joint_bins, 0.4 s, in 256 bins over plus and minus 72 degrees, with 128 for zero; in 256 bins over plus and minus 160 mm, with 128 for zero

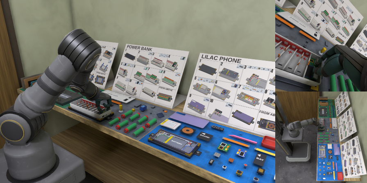R joints 57 41 81 135 -111 49 118, 458 93 37, 13 12 -98, 96 -27 9, 10, tips 12 23 105, 13 55 105, 5 37 62. Torso joints 488. Base. Camera -184 -594 494, 74 57 -37, 60 -80 -2

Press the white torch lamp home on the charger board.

124 130 124 128 124 129 131 34 128 128 128 128 129 128 128 128 128 128 128 128 128
